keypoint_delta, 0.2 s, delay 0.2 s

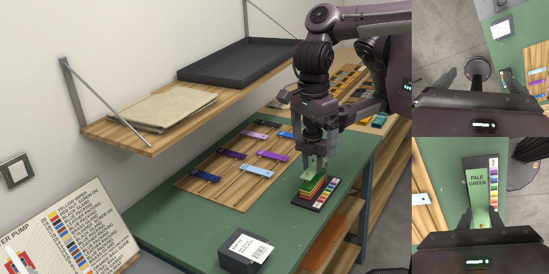R 289 791 1158, 0 100 0, 78 0 -62, 39. L 199 464 791, 0 100 0, -45 0 89, 110. Base. Camera 909, -6 47 88, 99 13 0

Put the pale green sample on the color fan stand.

R500507500531500475470500523 L500500500 B500500500
